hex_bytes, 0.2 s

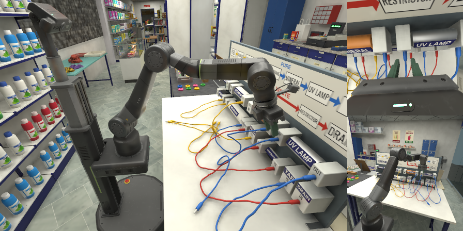R 350 382 516, 39 92 2, 7 -1 -100, 30. Base. Camera 635, -2 51 86, 100 5 0

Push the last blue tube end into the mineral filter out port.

7C280B7F57EB7FF835B93800800800
